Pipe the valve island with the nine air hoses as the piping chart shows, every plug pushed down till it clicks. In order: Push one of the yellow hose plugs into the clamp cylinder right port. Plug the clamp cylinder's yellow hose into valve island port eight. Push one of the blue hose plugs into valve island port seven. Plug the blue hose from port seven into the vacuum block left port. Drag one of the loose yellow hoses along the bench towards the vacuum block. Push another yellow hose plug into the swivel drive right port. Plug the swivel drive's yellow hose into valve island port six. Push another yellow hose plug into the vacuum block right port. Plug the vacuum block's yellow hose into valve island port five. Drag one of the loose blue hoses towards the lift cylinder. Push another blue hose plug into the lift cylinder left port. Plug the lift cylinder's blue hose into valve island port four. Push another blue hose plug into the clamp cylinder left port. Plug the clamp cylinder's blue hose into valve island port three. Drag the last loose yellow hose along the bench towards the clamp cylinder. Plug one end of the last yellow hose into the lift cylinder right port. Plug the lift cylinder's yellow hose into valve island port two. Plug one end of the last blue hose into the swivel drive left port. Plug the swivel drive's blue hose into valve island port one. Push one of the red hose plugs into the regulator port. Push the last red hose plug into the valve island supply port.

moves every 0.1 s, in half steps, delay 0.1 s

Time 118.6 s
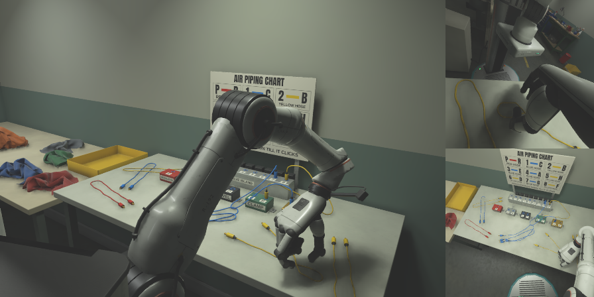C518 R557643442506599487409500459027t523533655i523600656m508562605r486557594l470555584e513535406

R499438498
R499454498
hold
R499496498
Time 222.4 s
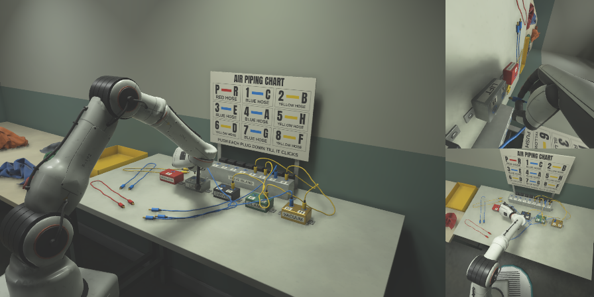C518 R473631588530550581407497536000t525551655i526578657m509564589r486562579l469560572e436534459

R499514498
R499514498i501492496
R500512497
R499510498
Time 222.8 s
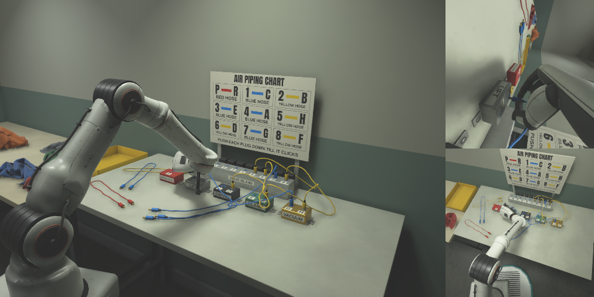C518 R473635588530549582407496536000t525551655i526578657m509564589r486562579l469560572e438536460

Rt501510496i502490495
R499504498t501511495i502489494
R500502497t501513494i502487493
Rt502515493i503486492
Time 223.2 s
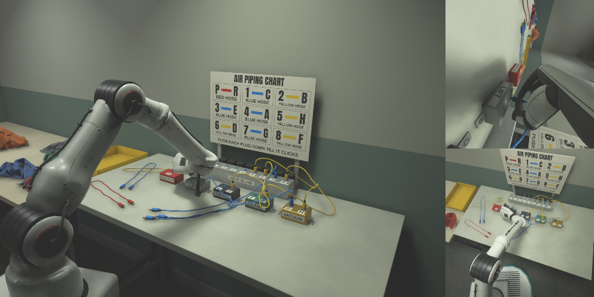C518 R473636588530549582407496536000t525551654i526578657m509564589r486562579l469560572e438537461

Rt502516492i503485491
Rt502517492i503484491
hold
hold
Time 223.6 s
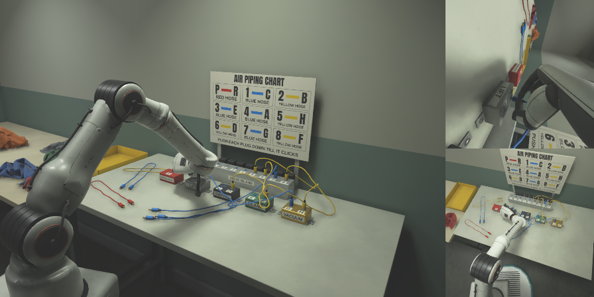C518 R473636588530549582407496536000t525551654i526578657m509564589r486562579l469560572e438537461

R499506498
R499512498
R499516498
R499518498
R500518497
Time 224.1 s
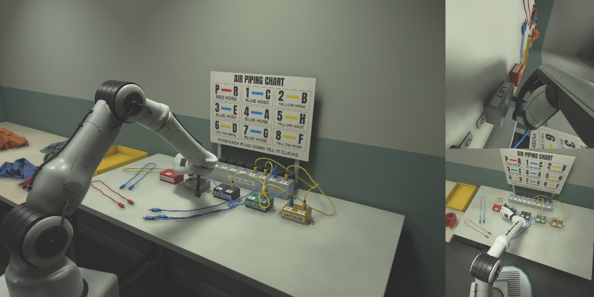C518 R473637588530549582407496536000t524551654i526578657m509564589r486562579l469560572e438537461

R499514496
R499512493
R499512493
R498514491
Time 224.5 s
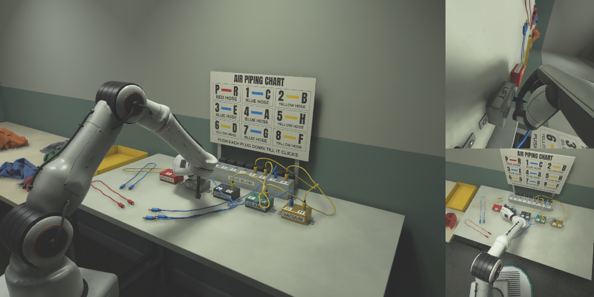C518 R473638588530549582407496536000t523552654i526578657m509564589r486562579l469560572e438538461

R498514491
R498516491
R499516493
hold
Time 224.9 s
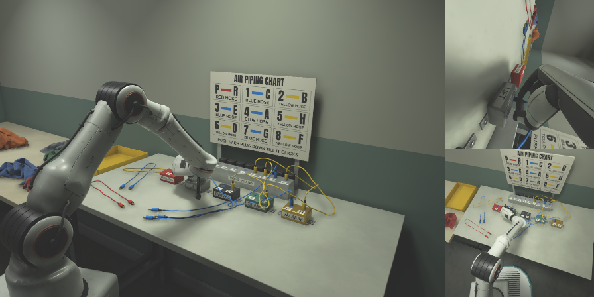C518 R473638588530549582407496536000t522552654i526579657m509564589r486562579l469560572e438538461

hold
R497508497t503508496i502491495
R497502497t501500500i500499500
R497500497t500499500i500501500
Rt500498500i500502500
R499498498t500498500i500502500
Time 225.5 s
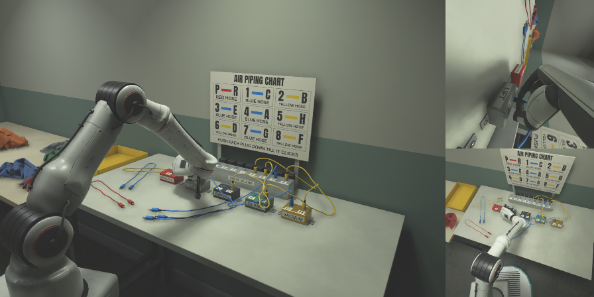C518 R473638587530550582407496536000t521550655i526579658m509564589r486562579l469560572e438537461

R499496496t500497500i499503500
R495490488t501493500i499509500m500499506r500498505l501498505
R491482479t502495500i499507499m500497510l500499505
R490470472t502498500m500498512r500497510l502496506
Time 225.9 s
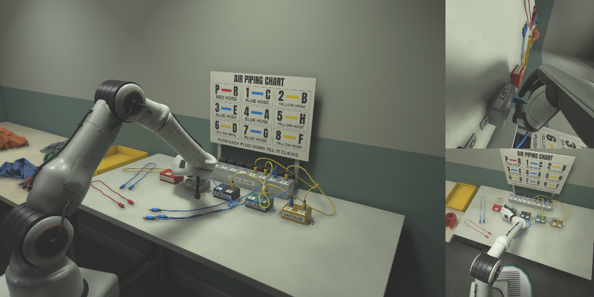C518 R472637586530550582407496536008t522545654i525586657m509563592r486560582l469559575e438537460

R489462468m500500509r500499506l501498506
R490458472t501501500m500501506r500501505l500500504
R491462479r500500503l500500504
R495476488m500500502r500500503
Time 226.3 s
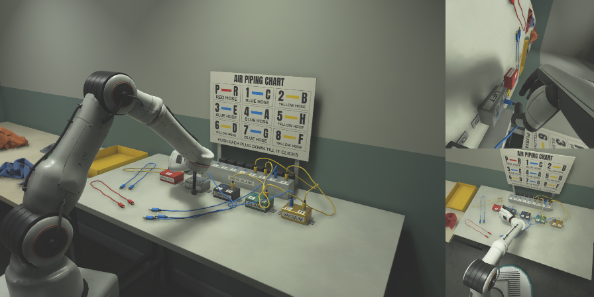C518 R470629580530549582407496536010t524544654i525589657m509562604r486559590l469557581e434531454

hold
Rr500499502l501499502
hold
hold
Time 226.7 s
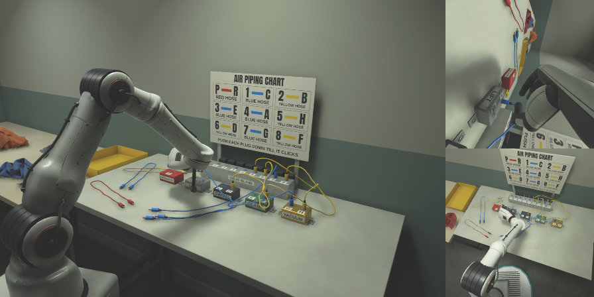C518 R470628579530550582407496536009t524545654i525589657m509561605r486558593l470555585e433529453

R498498491498502504500r500499501
R493498482495504509500
R487498469490508519500
R483500457483512527500
R482502447478514533500
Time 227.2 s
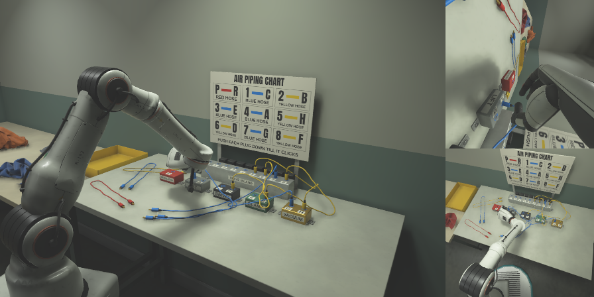C518 R468628576528555578409490540009t524545654i525589657m509561605r486557594l470555585e432527451

R480502441476516537500
R479502440475518539500
R476502439472520538500
R478504438472522538500
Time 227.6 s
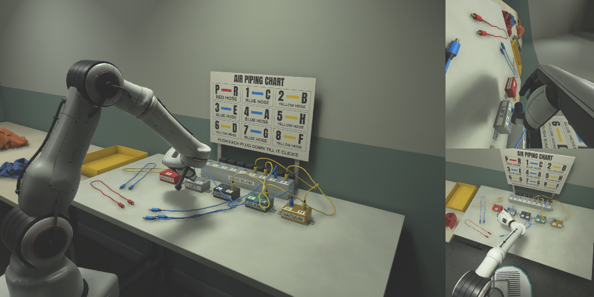C518 R464630563520574565419475553009t524545654i525589657m509561605r486557594l470555585e429523444

R478504438472522538500
R478506438472524538500
R479506440474524537500
R480506438474526537500
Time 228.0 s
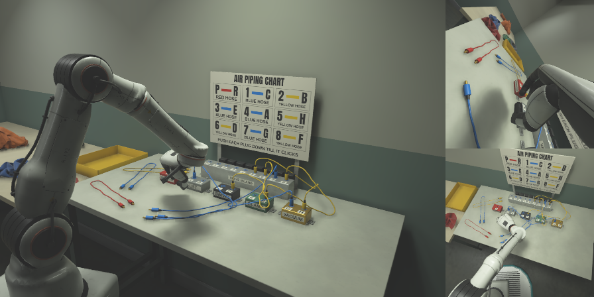C518 R458632547503590543442467574009t524545655i525589657m509561605r486557594l470555585e424519437

R482506440471526537500
R480508438471528537500
R480508438471530537500
R479508437471530537500
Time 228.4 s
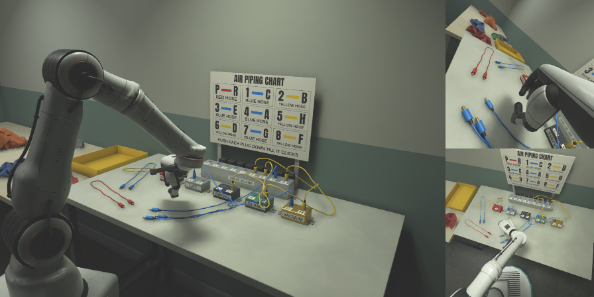C518 R453634535487595528465469588009t524545654i525589657m509561605r486557594l470555585e422518433

R482510437471530534500
R483510441473532533500
R484510446474530532500
R486510455478524526500
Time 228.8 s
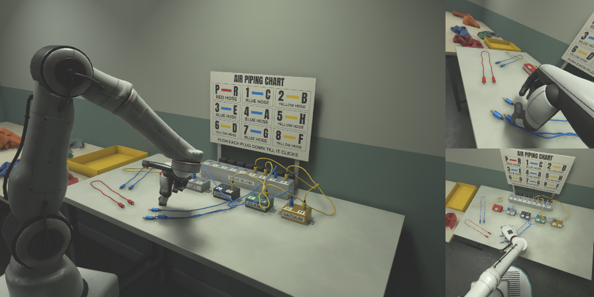C518 R447636519463592513498485599009t524545655i525589657m509561605r486557594l470555585e418516426

R492514468481518518500
R496522483486510511500
R498528494492502509500
R500526500494498505500
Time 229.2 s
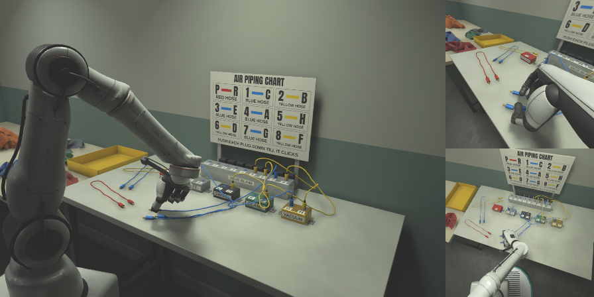C518 R445639513453588508510497599009t524545655i525589657m509561605r486557594l470555585e418516426

R500518500497498503500
R500508500498500501500
hold
hold
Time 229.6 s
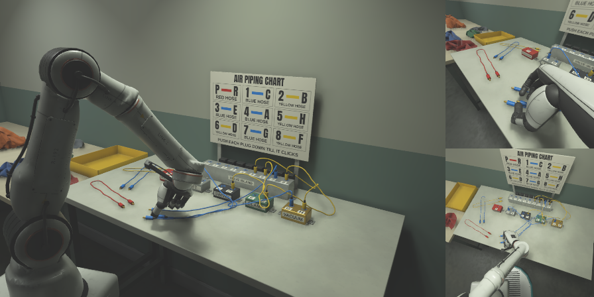C518 R445643513450587505510500600009t524545655i525589657m509561605r486557594l470555585e422517429

hold
hold
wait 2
R477504501
R456510503500498500500
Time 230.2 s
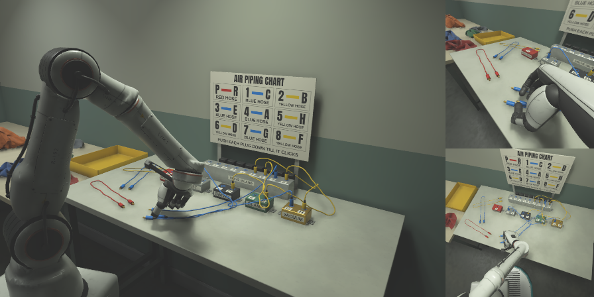C518 R445643513450587505510500599009t524545654i525589657m509561605r486557594l470555585e422517429

R443514503
R451516504502498499500
R479526499
R510532497
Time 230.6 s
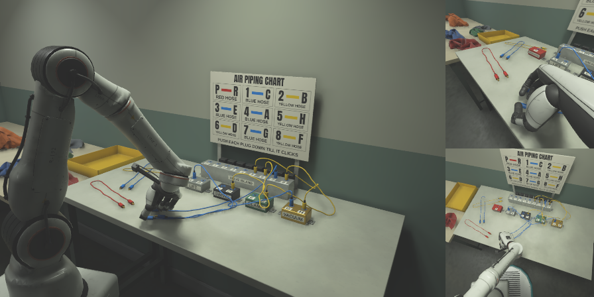C518 R434648514451587504508500600009t524545655i525589657m509561605r486557594l470555585e420517430

R529524497
R532510497
R519502498
R503504497500500500500
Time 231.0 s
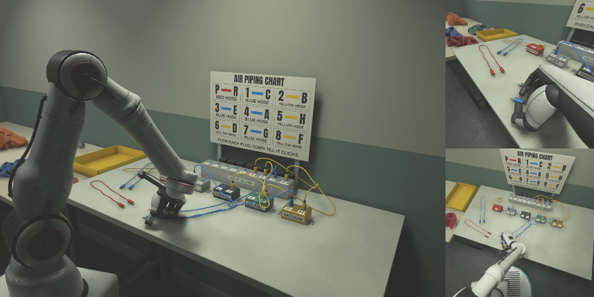C518 R440651514450587505508500600009t524545655i525589657m509561605r486557594l470555585e424518433

R497508500
R499510498
hold
R499506498
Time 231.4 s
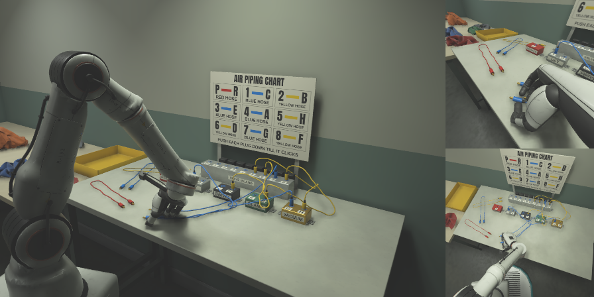C518 R440652514450587504508500600009t525545654i525588656m509561605r486557594l470555585e425519434

hold
hold
Rt498502501i500498501
Rt499504501i501496501
hold
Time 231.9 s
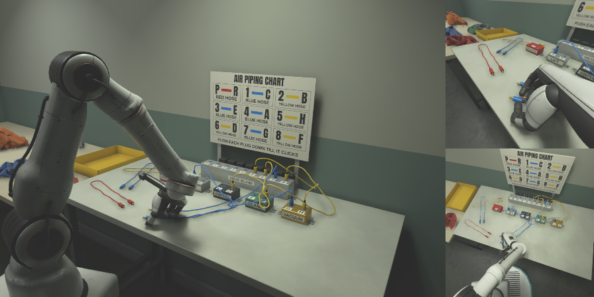C518 R440652514451587504508500600008t525545654i525588656m509561605r486557594l470555585e425519434

Rt499504500i500495500
R497506500i500495500
hold
Rt498502501i500496501
